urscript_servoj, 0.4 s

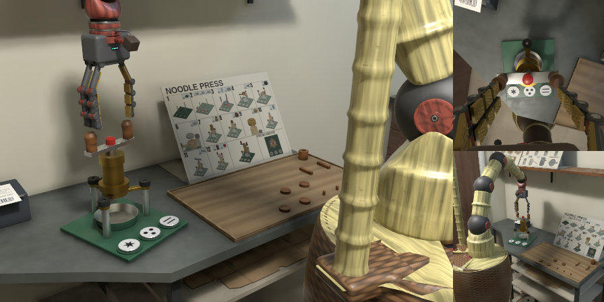R joints -36 23 22 74 0 61 5, 568 389 1081, -1 0 -100, 51 -86 -1, 94. Torso joints 264. Base. Camera -429 566 1372, 85 -39 -35, -41 -91 1
servoj([-0.6230, 0.3988, 0.3872, 1.2955, 0.0069, 1.0564, 0.0812])
rq_move(73)
set_torso([0.264])
set_base([0.000, 0.000, 0.0000])

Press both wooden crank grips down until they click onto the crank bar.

servoj([-0.6231, 0.1752, 0.4435, 1.5168, 0.0071, 1.0030, 0.0808])
set_base([0.000, 0.000, 0.0001])
